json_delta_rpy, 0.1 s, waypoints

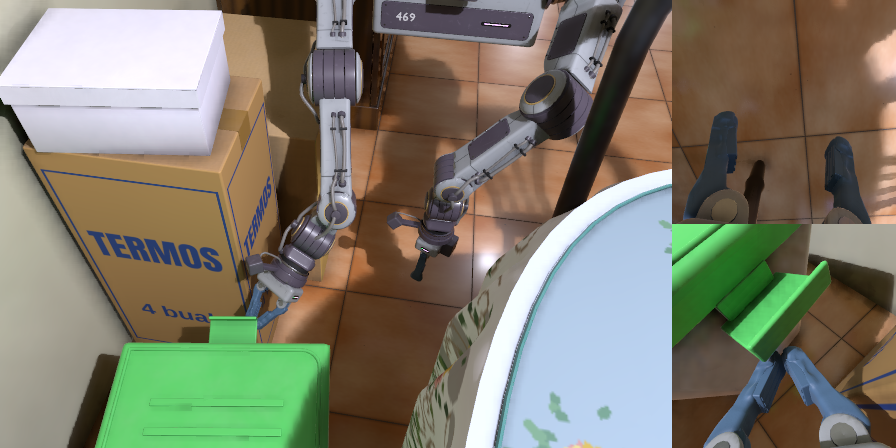R 556 -273 289, 65 -46 -60, -53 -84 7, 0. L 308 15 196, 3 -7 -100, -92 38 -5, 72. Camera 1021 -39 1144, -63 -12 -77, -18 98 -1

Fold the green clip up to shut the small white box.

{"right": {"position": {"x": 5.7, "y": -4.0, "z": 4.6}, "rotation": {"roll": 0.2, "pitch": -0.7, "yaw": 1.2}}, "left": {"position": {"x": 0.1, "y": 0.2, "z": 0.3}}}
